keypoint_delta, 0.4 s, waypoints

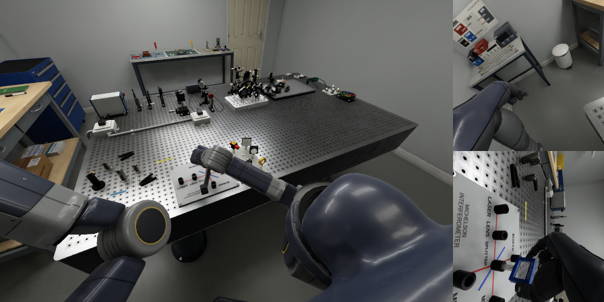R -86 514 494, 23 78 58, -93 -1 37, 28, tips 15 17 124, 16 75 125, 6 45 63, -10 42 56, -22 42 51. L -437 273 78, 2 100 7, 86 -5 50, 96, tips 15 12 123, 21 -106 124, 4 -106 125, -13 -107 122, -28 -104 102. Base. Head -36 42. Camera 607, 0 67 74, 100 0 0

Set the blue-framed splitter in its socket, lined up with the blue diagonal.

R501500500503501499494501502t500497500i500502500m500500500r500500500l500500500 L501500500499500501499500501 B500501500
